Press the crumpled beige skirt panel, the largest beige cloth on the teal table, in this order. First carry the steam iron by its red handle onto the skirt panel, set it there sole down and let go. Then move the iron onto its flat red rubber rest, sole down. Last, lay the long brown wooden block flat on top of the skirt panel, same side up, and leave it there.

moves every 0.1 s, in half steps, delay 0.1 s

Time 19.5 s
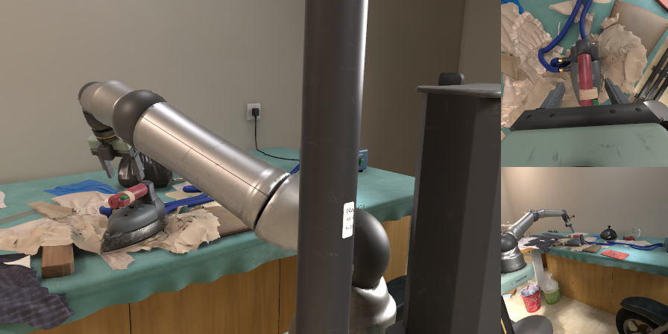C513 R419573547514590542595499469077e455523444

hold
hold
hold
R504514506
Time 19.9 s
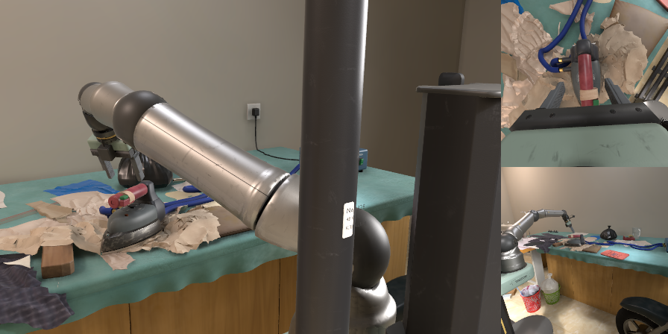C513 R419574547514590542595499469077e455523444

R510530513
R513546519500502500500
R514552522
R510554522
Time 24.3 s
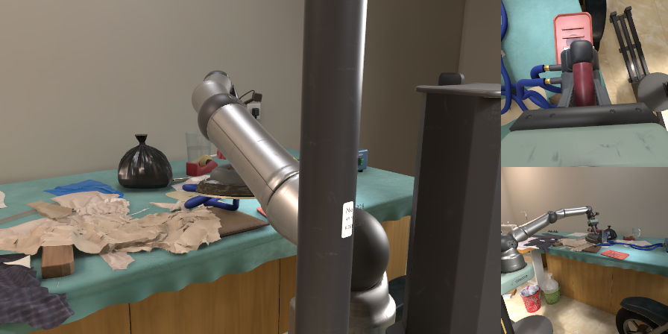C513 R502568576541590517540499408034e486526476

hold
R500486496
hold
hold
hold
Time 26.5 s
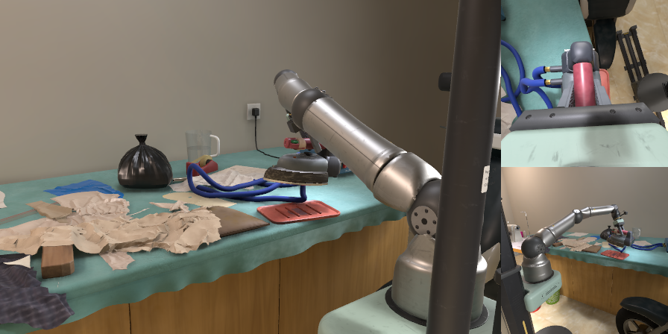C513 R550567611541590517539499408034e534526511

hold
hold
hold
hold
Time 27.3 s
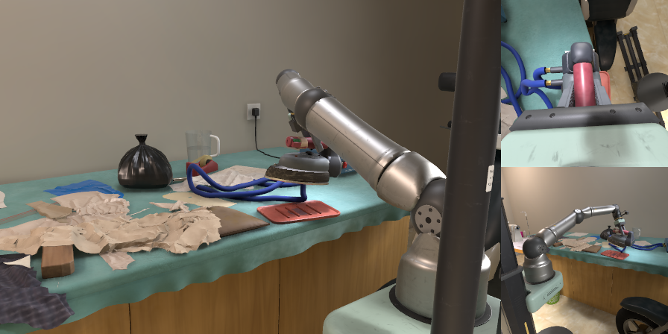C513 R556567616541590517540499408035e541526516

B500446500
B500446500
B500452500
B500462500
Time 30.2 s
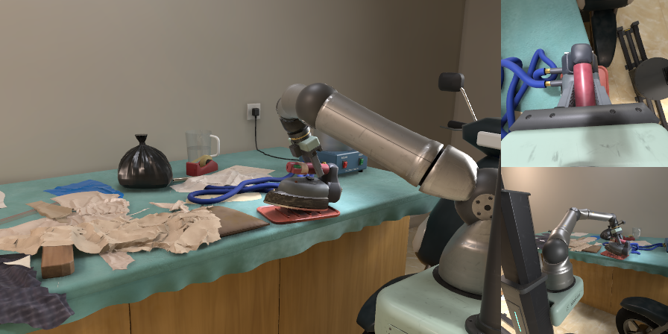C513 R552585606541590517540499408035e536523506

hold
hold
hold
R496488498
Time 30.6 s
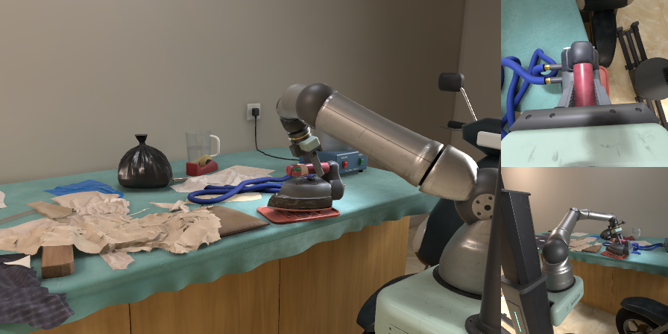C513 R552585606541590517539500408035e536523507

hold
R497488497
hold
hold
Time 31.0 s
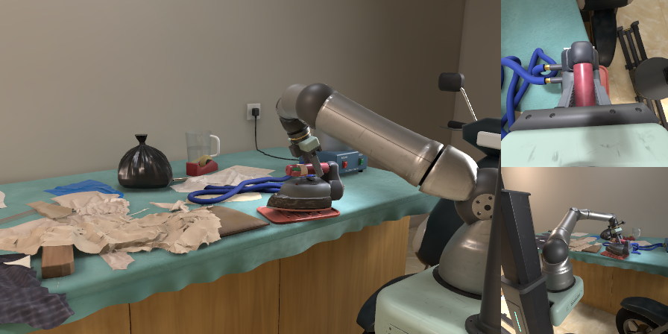C513 R552585606541590517539500408034e536523506

R498486499
R497492501
R496502500
R495510502
R493514501
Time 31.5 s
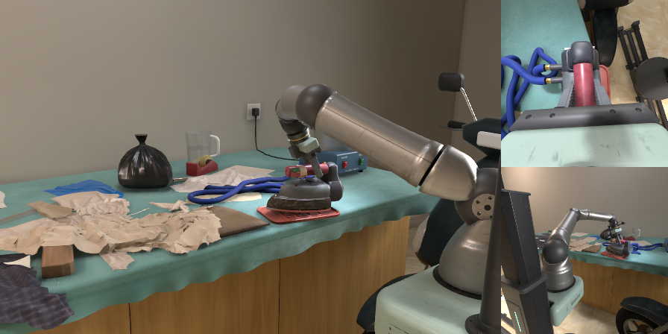C513 R551586607541590517540499408035e536524507

R497518503
R500516500
hold
hold
R502506495
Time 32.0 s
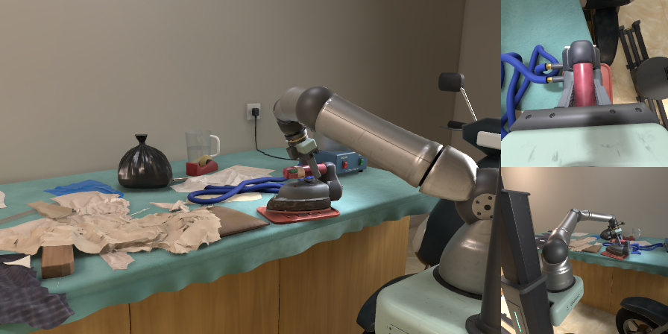C513 R550587608541590518540500408035e536525508

R503510497500500500540
R503508497500500500540
R503508497500502500538
hold
R498500499
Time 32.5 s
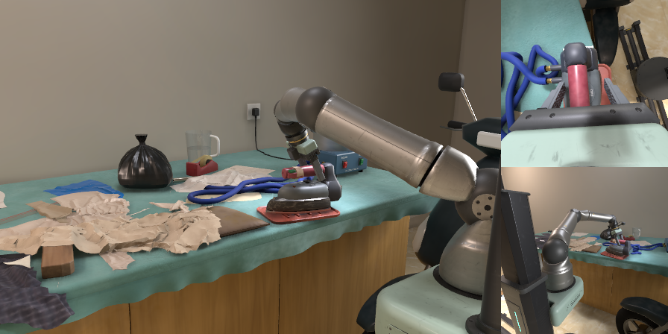C513 R551588607541590517539500408077e536525508

R493486497
R485468493
R474442490
R463424486499498502500
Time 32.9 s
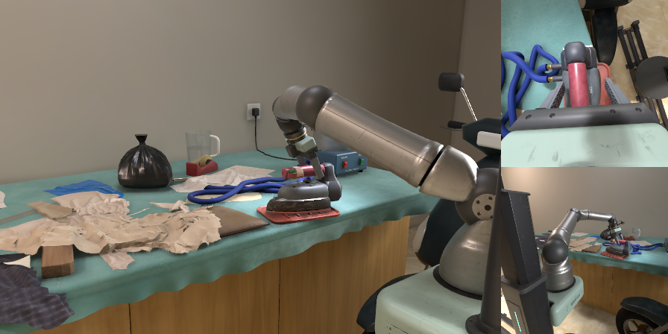C513 R548583606541590517539500408077e537522507

R453424477497492501500
R447440472496484500500
R442462468496474500500
R443480466495468502500e487478459
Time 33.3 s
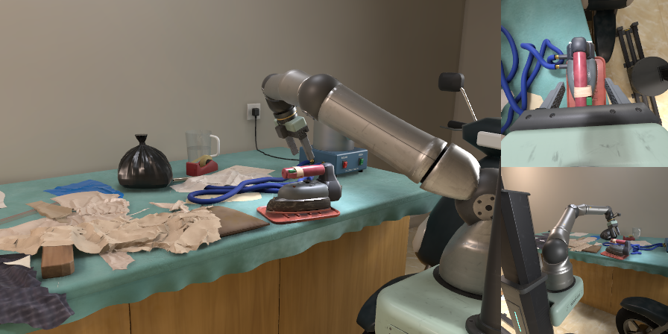C513 R538568601539590519547498412077e537516501

R439490464494464504500e488480458
R439494464494464504500
R440494462495464502500
R439494464495464502500
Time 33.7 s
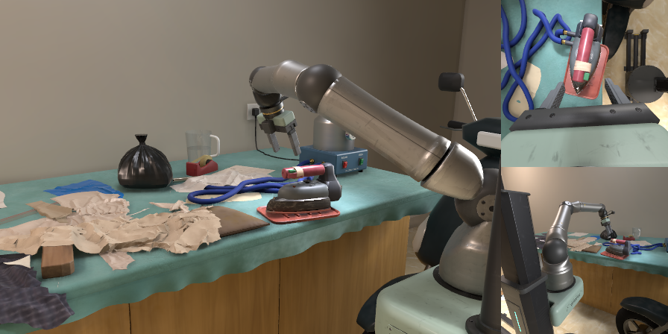C513 R524566593531592525569496428077e535511492

R439498464492464503500
R440502462492464503500
R440506462494464504500
R440508462494464504504
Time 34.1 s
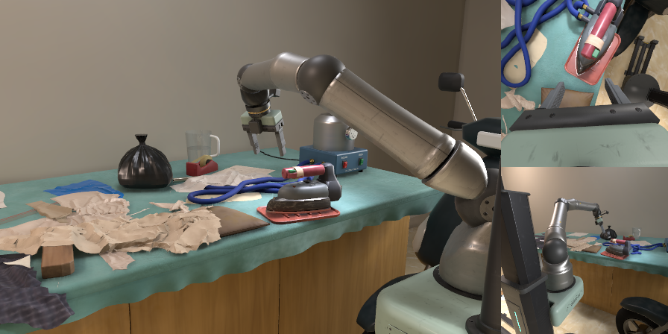C513 R511566585521594527587495450077e535507485

R440512462495464502500e495494478
R437518461495464502504e492498479
R435522460494464504500e495498482
R438526461492464503504
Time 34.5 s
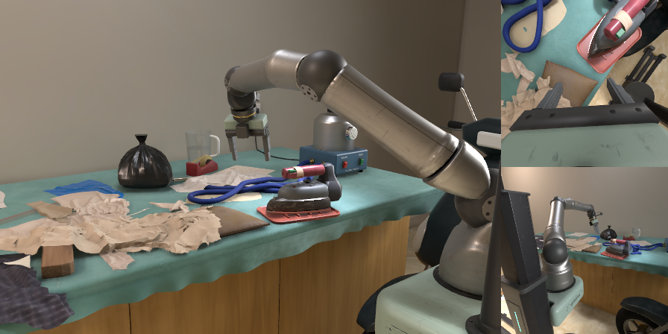C513 R497569576512595528597495476085e534506481

R439530460492464503500
R439532460494462504504
R439532460494464504500
R439534460495464502504
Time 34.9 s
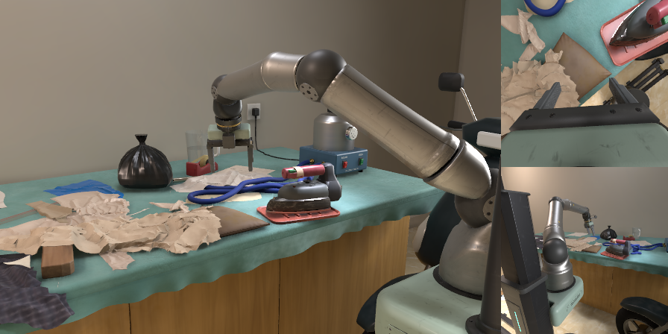C513 R484575567502597525600497505093e533506479

R442534463495466502500
R447530466495468502500
R461522474495476502500
R475514482497484503500
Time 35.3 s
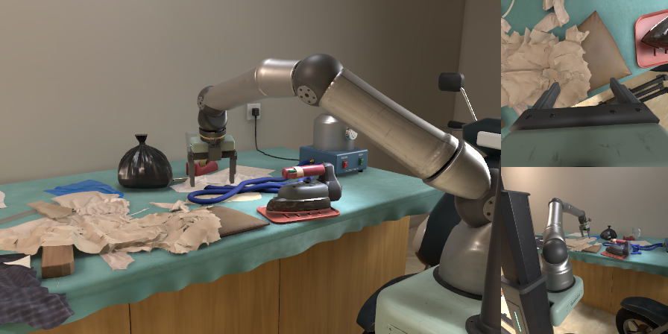C513 R471582559495598521595498530097e531508479

R488508492
R496504498500498500500
hold
hold
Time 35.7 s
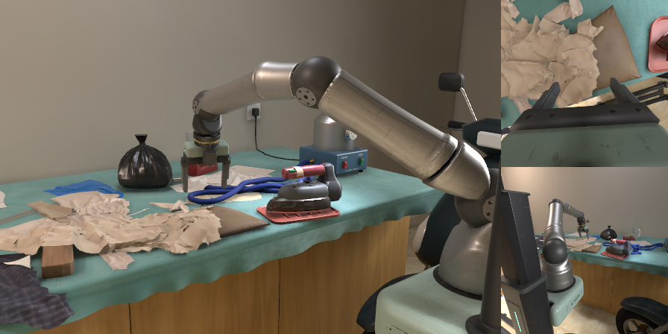C513 R469584558493598520594499535097e531509480

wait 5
R500502500 B500503500
B499510500
B499519500
B500529500
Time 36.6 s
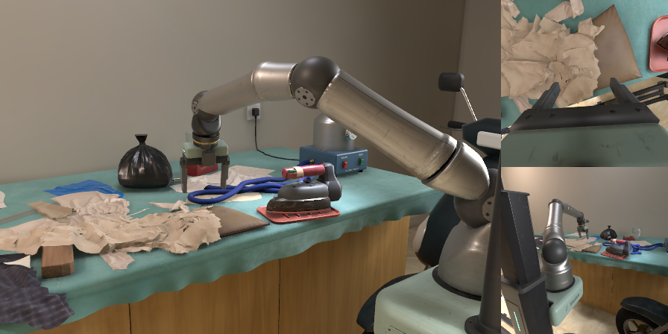C513 R466584555493598520594500535097e528509477

B500538500
B500546500
B500553500
R500500500 B500559499
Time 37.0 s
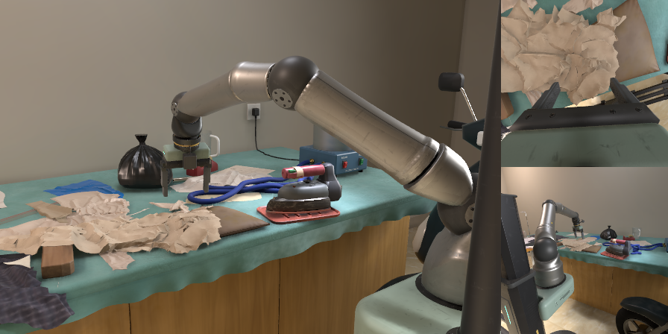C513 R452584546493598519594500535097e512509465

B499563499
B499566500
B500567500
B500566500
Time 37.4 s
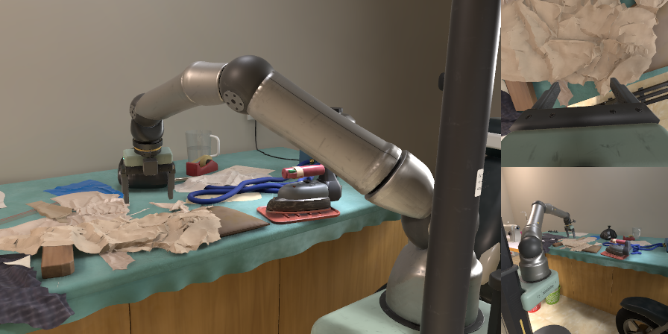C513 R430584529493598520594499535097e489509448

B500564500
B499561499
B499556499
B500550500
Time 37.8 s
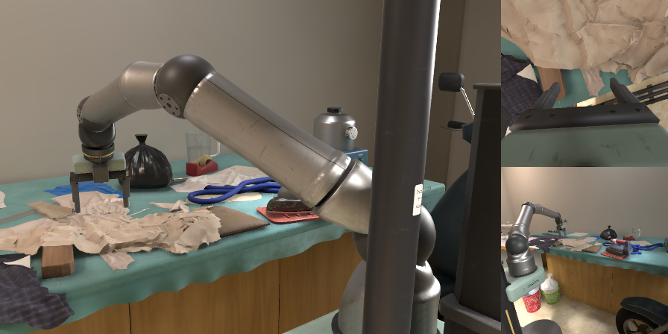C513 R407584512494598520594499535097e467509432

B500543500
B500535500
B500525500
B500515500
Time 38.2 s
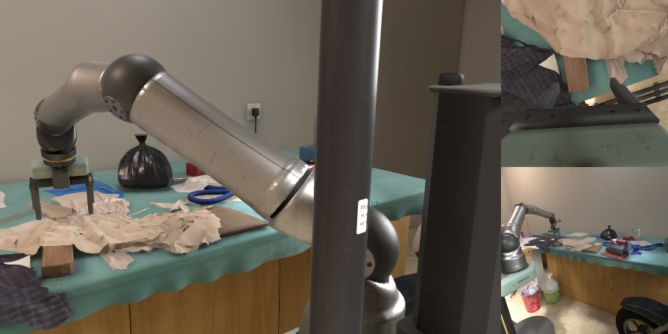C513 R393584502494598520594499535097e454509423

B500506500
hold
hold
hold
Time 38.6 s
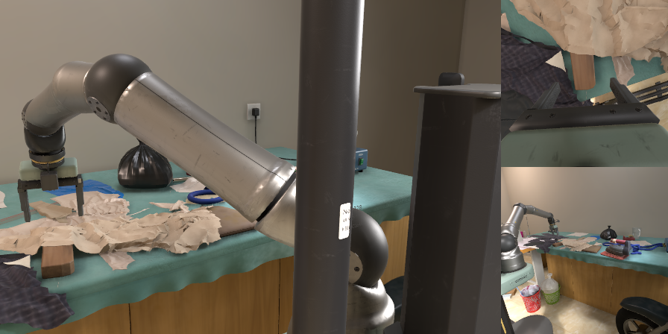C513 R391584500493598520594499535097e453509422

hold
R499514502
R498532505500498500497
R494556508
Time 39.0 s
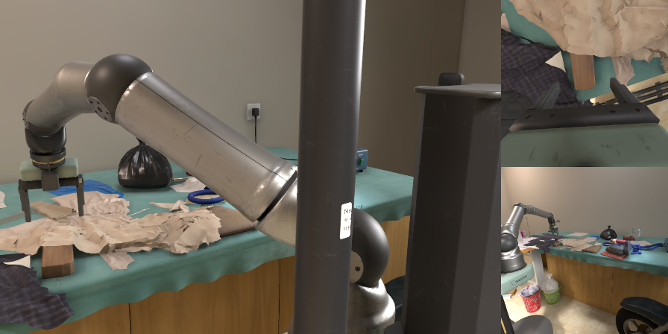C513 R391586501493598520594499535097e452510423

R493572510500496500500
R493574510
R495566511500498500500
R495556511
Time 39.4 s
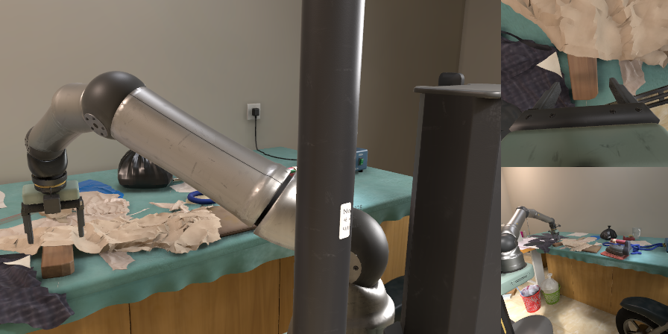C513 R389603503493598519593499537094e449518426

R496550509
R497542507
R497532507
R498518504
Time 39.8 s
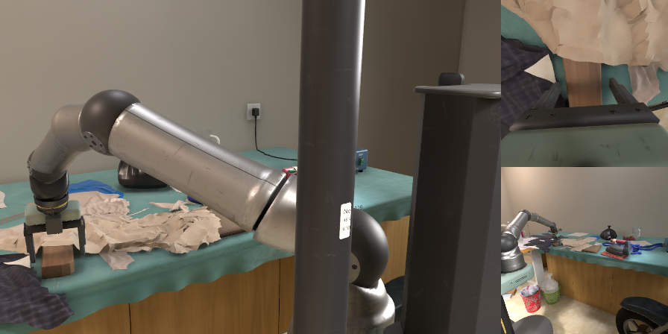C513 R388612505493598519593499537094e447523429

hold
hold
R500500500500500500460
R500500500500500500460
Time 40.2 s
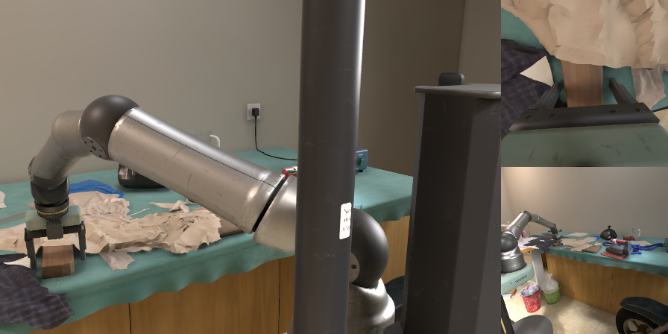C513 R388613505493598519593499537090e447524429

R500500500500500500460
R500500500500500500490
R500500500500500500490
R500500500500500500490
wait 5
R505496489
R511492474
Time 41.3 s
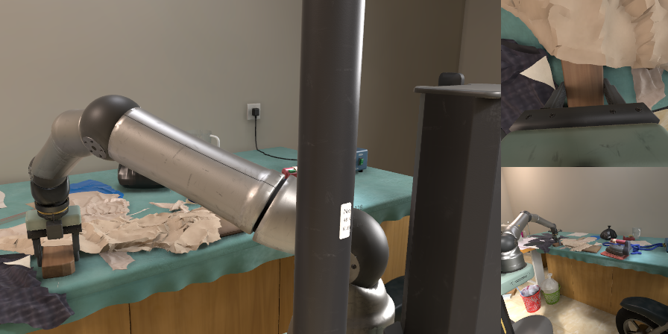C513 R388613505493598519593499537067e447523429

R518486455e503462455
R521482444
R527480431
R531482426
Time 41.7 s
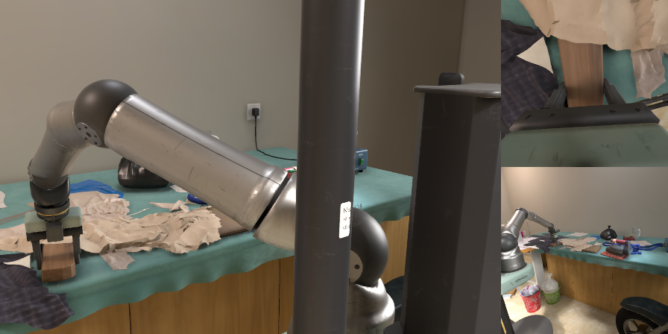C513 R393611494493598519593499537067e449513418

R532480424
R528474427
R522458442
R516446459
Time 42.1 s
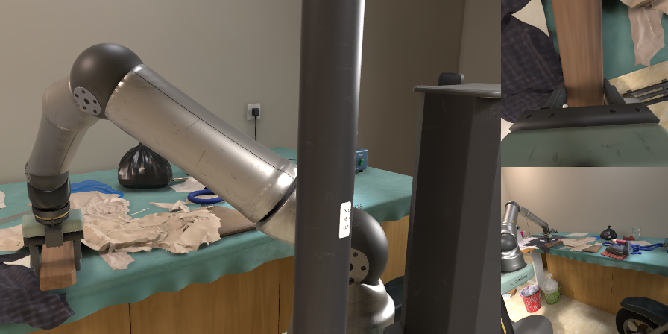C513 R399606478493598519593499537067e454502406

R511450476
R504464486e513484480
R502482496
hold
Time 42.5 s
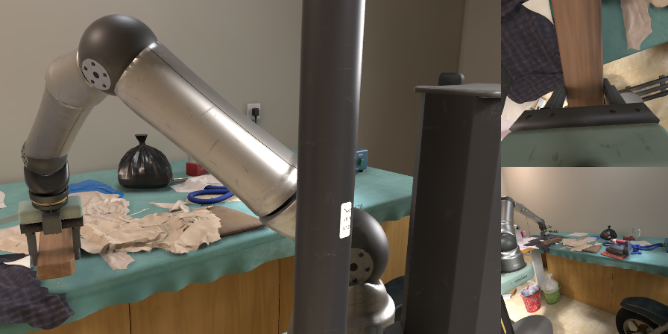C513 R401597473493598519593499537067e458497402

hold
hold
R500498500504500502500
hold
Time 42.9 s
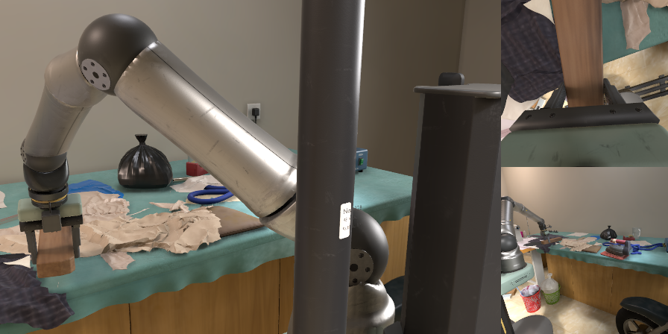C513 R401597473493598519593499537067e458497402

R503496508502498501500
R508496526502492501500
R516496547502486501500
R525498571500480500500
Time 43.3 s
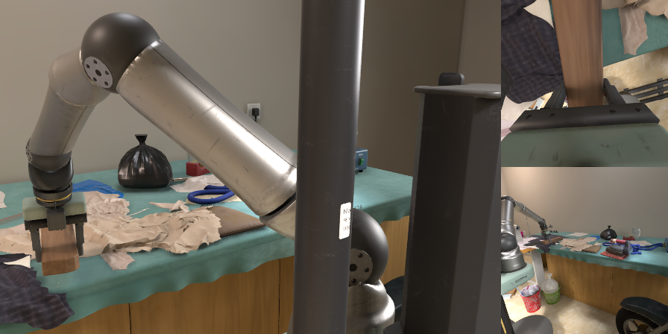C513 R403597478492598519590499543067e459496406

R533498587500476500500
R537498598502474501500
R537496600502472501500
R538496600502472501500e516512577
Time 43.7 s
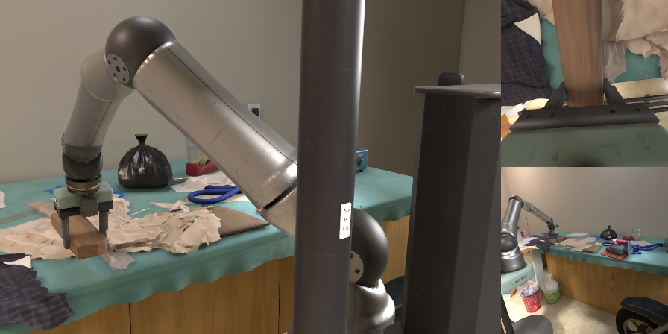C513 R411597499489598516580499560067e462497423

R538496600502472501500e517518575
R537496598502472501500e520520577
R537496600501472503500e524524579
R537498598501474503500
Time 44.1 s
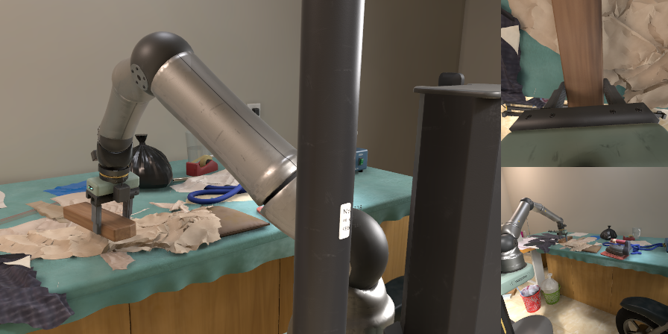C513 R419596521485598513564500577067e467502441

R539498599502474501500
R538498600502472501500
R532514585501476503500
R521542555501484503500
